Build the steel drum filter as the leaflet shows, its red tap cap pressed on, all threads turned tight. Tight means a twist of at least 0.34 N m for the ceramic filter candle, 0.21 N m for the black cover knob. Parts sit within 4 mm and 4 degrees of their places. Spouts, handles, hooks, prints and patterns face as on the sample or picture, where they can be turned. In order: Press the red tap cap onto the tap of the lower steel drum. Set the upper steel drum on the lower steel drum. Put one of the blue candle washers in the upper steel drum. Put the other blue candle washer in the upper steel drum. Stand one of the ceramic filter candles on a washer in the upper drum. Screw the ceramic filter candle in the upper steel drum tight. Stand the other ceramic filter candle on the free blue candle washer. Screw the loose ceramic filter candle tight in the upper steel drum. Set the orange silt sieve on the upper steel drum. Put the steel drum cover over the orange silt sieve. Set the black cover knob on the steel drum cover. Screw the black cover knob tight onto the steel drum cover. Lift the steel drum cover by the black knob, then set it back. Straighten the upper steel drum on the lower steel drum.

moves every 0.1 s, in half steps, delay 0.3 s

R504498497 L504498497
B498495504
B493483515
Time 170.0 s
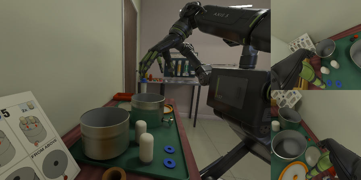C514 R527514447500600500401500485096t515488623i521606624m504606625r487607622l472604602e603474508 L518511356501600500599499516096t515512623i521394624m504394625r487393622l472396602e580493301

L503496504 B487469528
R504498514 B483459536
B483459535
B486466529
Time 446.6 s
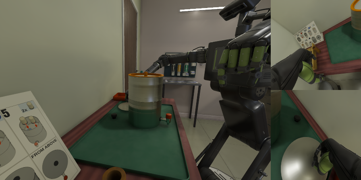C514 R488579474499600501402500479000t518536606i519552608m507544565r490541557l479541552e563496525 L560511318501600500599499511040t515491624i514415626m506457574r490460566l479461560e648484285

R502468502t501509496i502492495
R502478500t501510495i502491494
Rt501512494i502490493
Rt501513493i502488492
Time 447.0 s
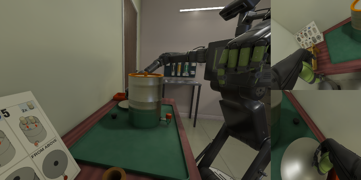C514 R488573474499600501402499479000t518536606i519552608m507545563r490543556l478542551e564493526 L560511318501600500599499511040t515491624i514415626m506457574r490460566l479461560e648484285

Rt502514492i503487491
Rt501515491i502486490
R502496500t502515491
R502488500
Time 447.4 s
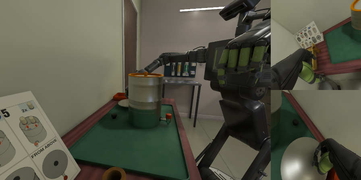C514 R488571474499600501402499479000t518537607i520552609m507545563r490543556l478542551e565492526 L560511318501600500599499511040t515491624i514415626m506457574r490460566l479461560e648484285

R502474500502498500500
R502454500500494500500
R502430500500492502500
R502416500500490502500
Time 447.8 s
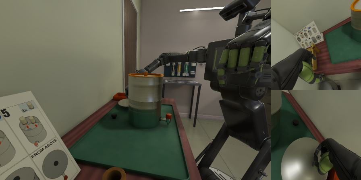C514 R488570474499600501402500479000t517537607i519552609m507545563r490543556l478542551e565492527 L560511318501600500599499511040t515491624i514415626m506457574r490460566l479461560e648484285

R502410500500490500500
R502410500500490500500e512470508
R502408500500488500500 Le502496500
R504408500500488500500
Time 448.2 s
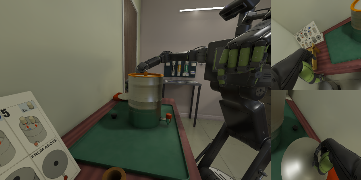C514 R488555474499600501404499473000t517537607i519552609m507545563r490543556l478542551e568488529 L560511318501600500599499510040t515491624i514415626m506457574r490460566l479461560e648484285

R502408500500490500500
R502412500500490498500
R502410498500490498500
R504408496500488500500
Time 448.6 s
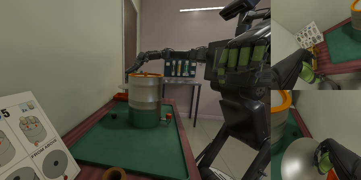C514 R488536474498600501406499465000t517537607i519552609m507545563r490543556l478542551e570482531 L560511318501600500599499511040t515491624i514415626m506457574r490460566l479461560e649483285

R506410492500488500500
R508412488500488500500
R511412480500488502500
R515420468500486500500
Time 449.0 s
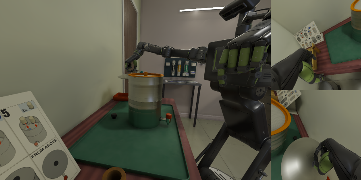C514 R488517474499600501410499457000t517537607i519552609m507545563r490543556l478542551e571478531 L560511318501600500599499511040t515491624i514415626m506457574r490460566l479461560e649483285

R521426453500484500500e483466476
R527444441500486500500
R532464431500488500500
R534484423500488500500
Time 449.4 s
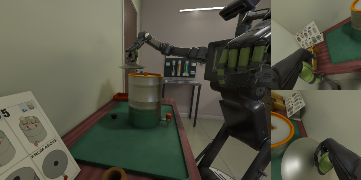C514 R491500468499600500414499448000t517537607i519552609m507545563r490543556l478542551e568473528 L560511318501600500599499511040t515491624i514415626m506457574r490460566l479461560e649483285

R534496419500488500500
R534500419500490500500e481482472
R536504419500490500500
R536506421498490500500
